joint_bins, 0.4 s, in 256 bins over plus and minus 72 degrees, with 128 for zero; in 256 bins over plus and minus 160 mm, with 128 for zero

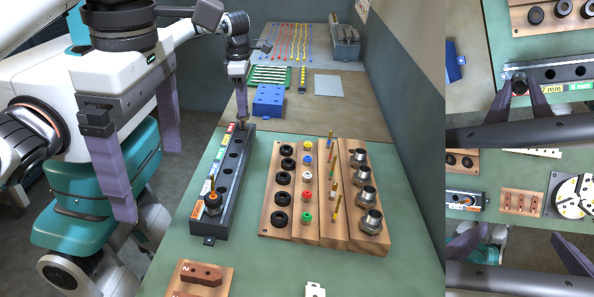R joints 140 57 -94 112 -48 113 -117, 307 -256 328, 0 0 -100, 0 -100 0, 128. L joints 99 86 -83 137 -83 97 -126, 311 333 120, 9 1 -100, 6 -100 0, 31. Torso joints 339. Base. Camera 479 -535 581, -22 79 -57, 97 25 -2

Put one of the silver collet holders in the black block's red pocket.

128 128 128 128 128 128 128 255 118 130 122 130 116 118 128 88 128 128 128 128
